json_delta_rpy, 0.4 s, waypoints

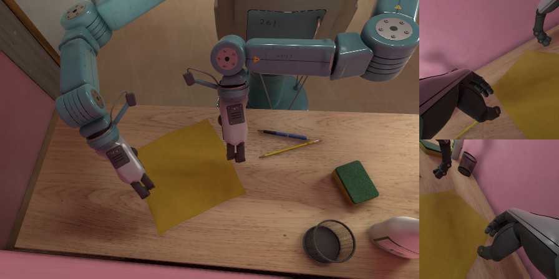R 609 -326 76, -3 4 -100, 83 55 0, 34, tips 16 23 124, 21 71 125, 4 75 125. L 521 -130 82, 3 -9 -100, -95 -32 0, 34, tips 15 -24 123, 21 -71 125, 4 -75 125. Camera 794 -104 717, -41 -11 -91, -9 99 -8

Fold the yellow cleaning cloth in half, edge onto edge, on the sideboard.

{"right": {"position": {"x": 7.9, "y": -0.4, "z": -9.3}, "rotation": {"roll": 0.4, "pitch": -0.1, "yaw": 1.5}, "grip": 0.41, "thumb": {"thumb_x": -0.5, "thumb_y": -3.2, "thumb_z": 0.8}, "index": {"index_x": 0.0, "index_y": 3.5, "index_z": 1.0}, "middle": {"middle_x": 0.0, "middle_y": -0.3, "middle_z": 0.1}}, "left": {"position": {"x": 1.4, "y": -27.6, "z": -15.4}, "rotation": {"roll": -1.3, "pitch": -0.2, "yaw": 2.3}, "grip": 0.41, "thumb": {"thumb_x": -0.2, "thumb_y": 4.2, "thumb_z": 1.2}, "index": {"index_x": 0.0, "index_y": -3.5, "index_z": 1.0}, "middle": {"middle_x": 0.0, "middle_y": 0.3, "middle_z": 0.1}}}
